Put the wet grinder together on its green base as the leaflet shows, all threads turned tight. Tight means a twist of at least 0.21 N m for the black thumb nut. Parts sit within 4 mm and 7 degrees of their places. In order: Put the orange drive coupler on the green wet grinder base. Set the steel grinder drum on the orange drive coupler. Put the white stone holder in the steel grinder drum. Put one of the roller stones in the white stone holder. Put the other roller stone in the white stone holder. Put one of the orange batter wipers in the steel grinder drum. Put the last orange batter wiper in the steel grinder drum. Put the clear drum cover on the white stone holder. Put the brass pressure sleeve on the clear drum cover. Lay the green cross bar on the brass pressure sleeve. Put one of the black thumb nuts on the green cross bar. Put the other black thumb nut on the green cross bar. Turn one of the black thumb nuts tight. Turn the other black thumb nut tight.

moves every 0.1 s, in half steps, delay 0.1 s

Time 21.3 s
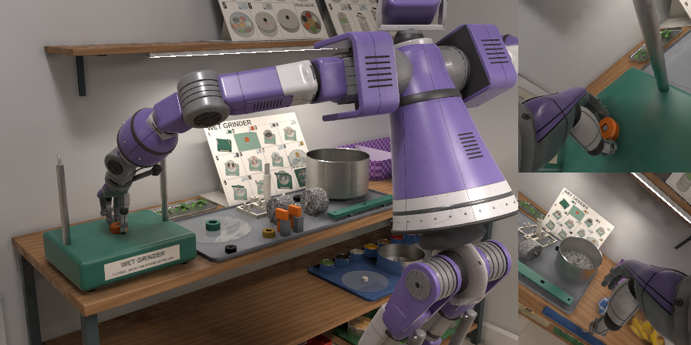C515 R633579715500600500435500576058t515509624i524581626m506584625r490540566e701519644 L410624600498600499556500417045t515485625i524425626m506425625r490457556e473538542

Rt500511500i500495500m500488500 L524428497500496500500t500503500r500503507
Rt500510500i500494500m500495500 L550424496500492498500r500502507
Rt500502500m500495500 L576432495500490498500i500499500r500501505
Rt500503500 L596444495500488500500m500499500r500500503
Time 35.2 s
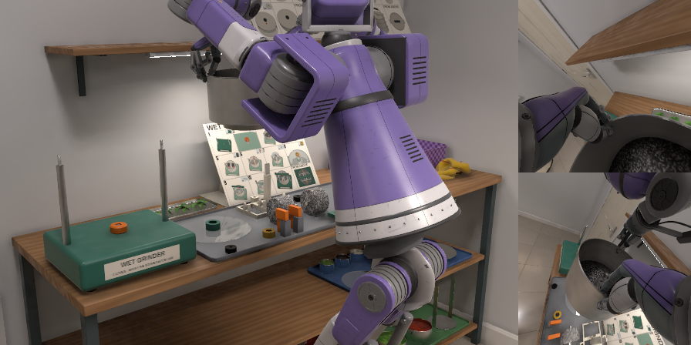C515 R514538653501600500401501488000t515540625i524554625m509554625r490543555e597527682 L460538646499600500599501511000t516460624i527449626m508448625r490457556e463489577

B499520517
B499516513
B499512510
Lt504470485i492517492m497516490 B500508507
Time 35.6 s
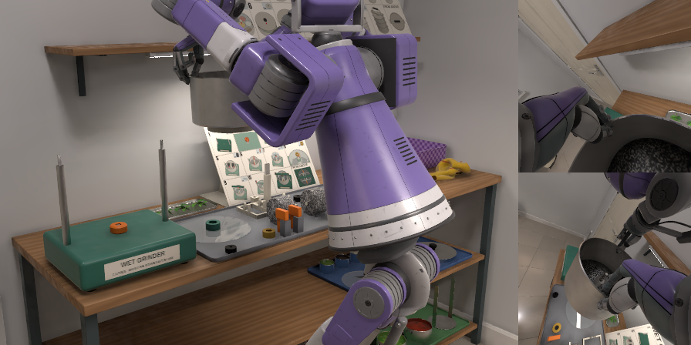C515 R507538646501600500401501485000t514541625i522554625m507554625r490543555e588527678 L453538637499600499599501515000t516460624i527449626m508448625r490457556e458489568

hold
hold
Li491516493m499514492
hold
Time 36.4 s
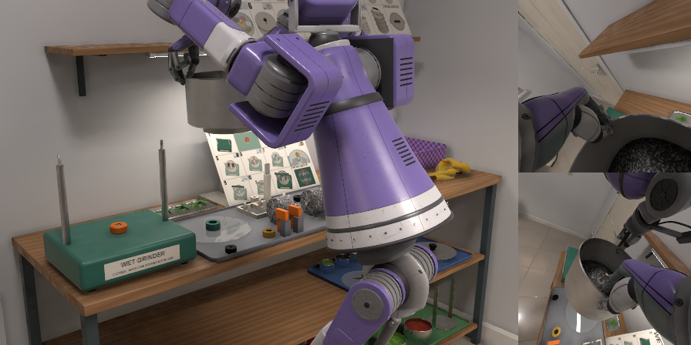C515 R505538644501600500401501484000t514541625i522554625m507554625r490543555e586527678 L452538635499600499599501516000t517459624i525448626m508448625r490457556e457489567

hold
R494492497 L498494498
R489492493 L491494495
R477492489 L479494490
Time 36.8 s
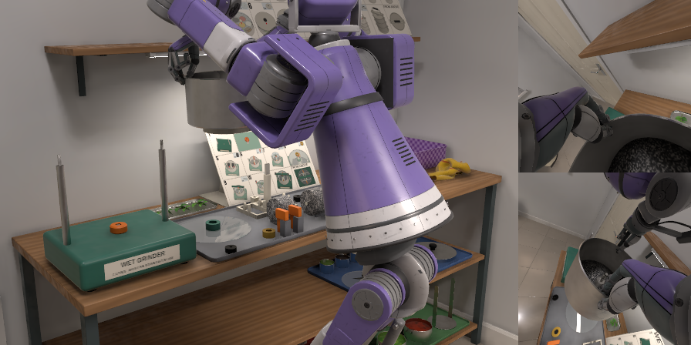C515 R505538644500600500401501484000t514541625i522554625m507554625r490543555e585527678 L451538635499600499599501516000t517459624i524448626m507448625r490457556e457489566

R466492482 L468494486t502471485
R450490471500504500500 L451492479502502500500
R437486461500506502500 L438490473502506500500
R424484448500508502500 L424488467500508498500
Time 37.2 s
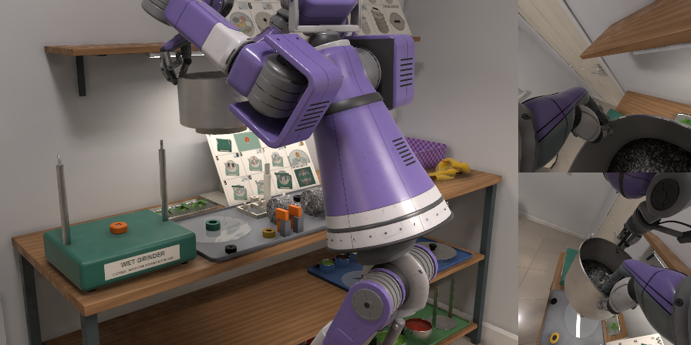C515 R498537640501600500401501485000t514541625i522554625m507554625r490543555e573526680 L444537632499600500599501515000t517459624i524448626m507448625r490457556e452489560

R417484441500510502500 L417488461500508498500e468506447
R412486436500510502500 L413488458502510500500e469504441
R408486434500512502500 L408488456502510500500e471506439
R406486432500512502500t504534482i499488495m498487493 L406488454500512500500e473510441
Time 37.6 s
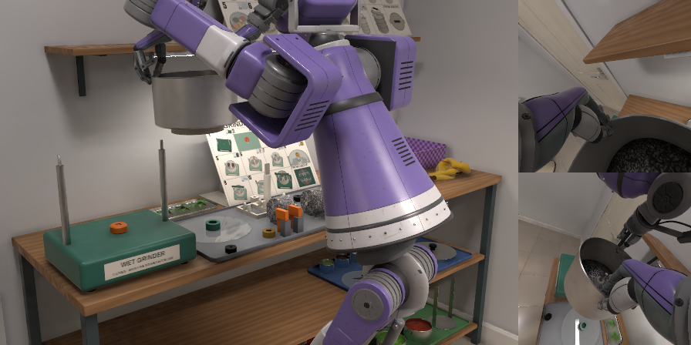C515 R479536627501600500400501493000t514541625i522554625m507554625r490543555e549522677 L424536623500600500600500507000t517459624i524448626m507448625r490457556e446491549

R406488432500512502500 L406490454500512500500e474516447
R408490432500512502500 L410492456502512500500e476518448
R405492430500512502500 L408494456502512500500e478520452
R410498432500512502500 L412500456502512500500e483518456
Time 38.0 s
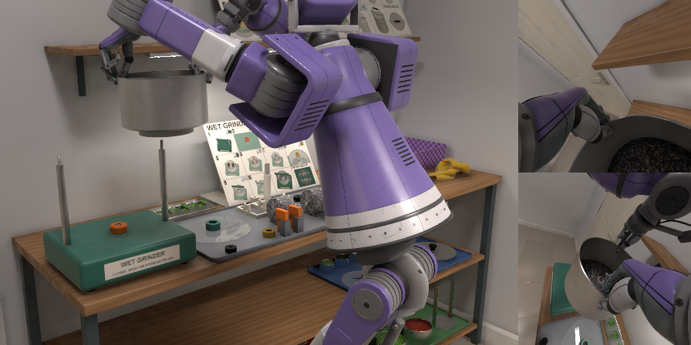C515 R460535614502600500400502501000t515540625i523554625m507554625r490543555e528516668 L405535614500600500600500499000t516459624i524448626m507448625r490457556e441494539

R414504435500512504500 L417506457500510502500e485520459
R423510442500510504500 L427512462500510502500t501471486e484524470
R432518449500510504500 L436520467500510500500e487524473
R447532460500508502500 L451536475502508500500e487526477
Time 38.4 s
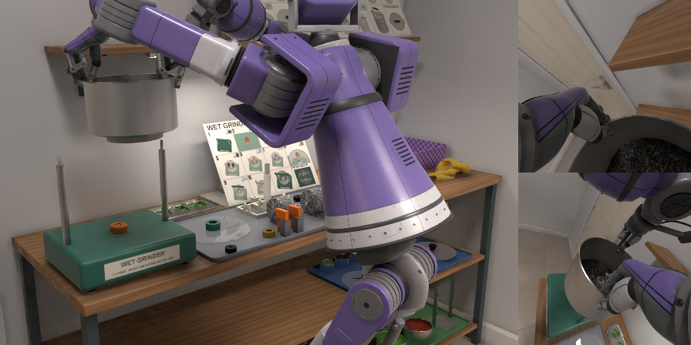C515 R445538603501600500400501508000t515540625i523554625m507554625r490543555e513515656 L391538607500600500600500492000t516459624i524448626m507448625r490457556e438499532

R462542470500506502500 L466546482502506500500e488528479
R476560483500504502500 L479564488500504500500e486532483
R485574492t505535481 L487574493e488530487
R494586497e496528500 L496588496e489536491
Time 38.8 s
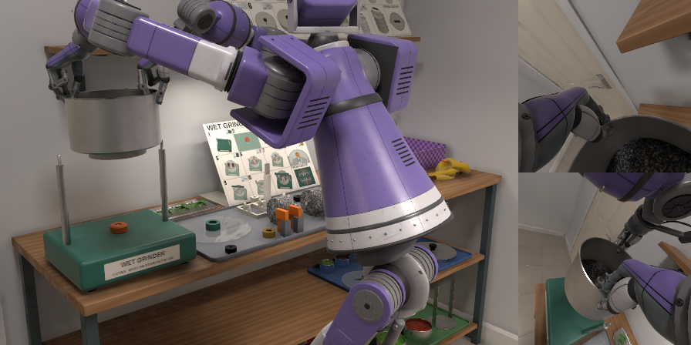C515 R438549597501600501401501512000t515540625i523554625m507554625r490543555e508521652 L384549603500600500599500488000t516459624i524448626m507448625r490457556e435505529

R498594500e501554510 L502598500e489542495
R500592502500500502500e505560507 L504596500e490540497
R502596504e505564507 L504598500e490540501
R502582502e507546505 L502586500e492536503
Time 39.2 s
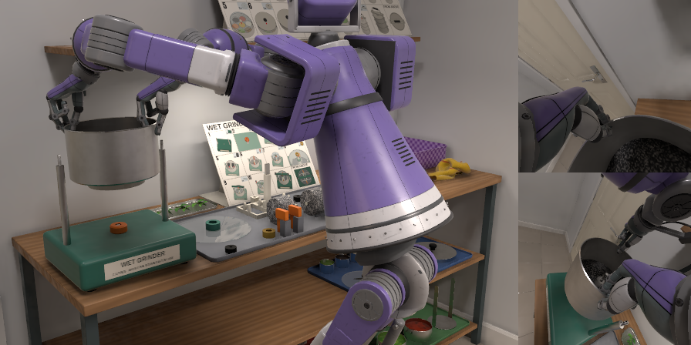C515 R438570597501600500401501512000t515540625i524554625m507554625r490543555e509532653 L383569603500600500599500488000t516459624i524448626m507448625r490457556e433514529

R502572502e504542504 L504574500e495532507
R500550500e504530502 L504552500e496524504
R502536502e504522500 L504540500e498518504
R502514502e502510500 L504520500e498510502
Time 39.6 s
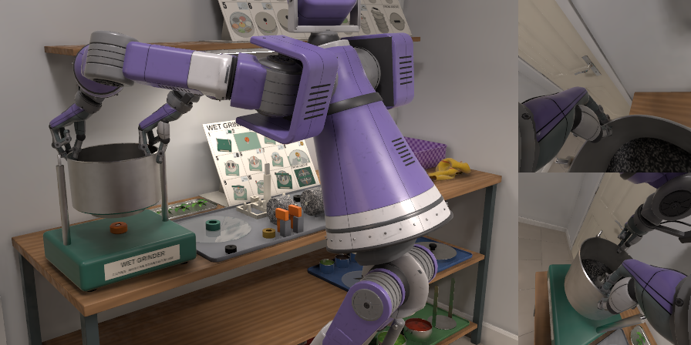C515 R438584597501600500401501512000t515541625i524554625m507554625r490543555e510539653 L383584603500600500599500488000t516459624i524448626m507448625r490457556e432519530

R500500502e502502502 Lt500472485i496517492e500502500
Re500498500
Li497519492
R500494500 L502496500i499522490
